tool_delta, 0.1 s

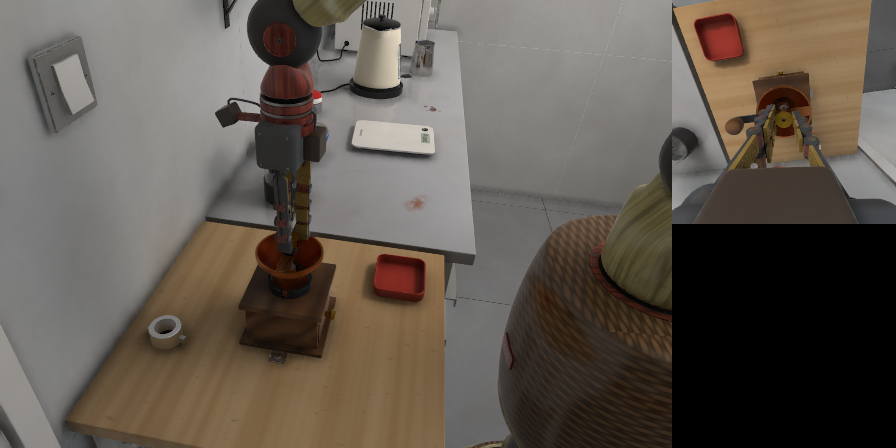R -47 426 574, 1 100 0, -27 0 -96, 26. Camera 608, 3 58 81, 100 -4 0

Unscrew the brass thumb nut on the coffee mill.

R499499500500500500515
